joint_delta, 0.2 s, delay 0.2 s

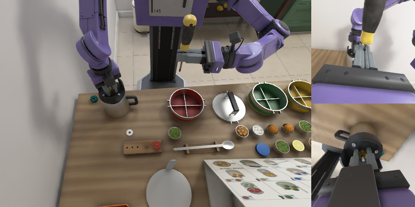R joints 148 -2 1 95 19 -62 -19, 535 -229 139, 0 0 -100, 59 -81 0, 20. L joints 62 47 126 102 132 55 -81, 505 21 299, -2 -100 -1, -100 2 0, 5. Torso joints 702. Base. Camera 896 -50 674, -50 -1 -87, -3 100 1

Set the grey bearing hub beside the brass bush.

R516497498497512477505480 L500501500501500500500495 B500500500
